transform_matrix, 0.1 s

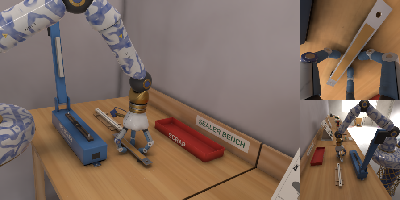R 518 -125 4, -5 0 -100, 100 0 -5, 45, tips 0 -33 134, 25 15 132, -25 16 132. Base. Camera 57 -813 490, 57 75 -33, 81 -57 9
matrix: 0.002 0.999 -0.053 0.518 1.000 -0.002 -0.003 -0.125 -0.003 -0.053 -0.999 0.004; gripper: 0.045; thumb: 0.000 -0.033 0.134; index: 0.025 0.015 0.132; middle: -0.025 0.016 0.132
base: 0.000 0.000 0.000

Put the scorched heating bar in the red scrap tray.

matrix: 0.002 0.999 -0.053 0.518 1.000 -0.002 -0.003 -0.125 -0.003 -0.053 -0.999 0.011; gripper: 0.047; thumb: 0.000 -0.032 0.133; index: 0.027 0.016 0.132; middle: -0.027 0.016 0.133
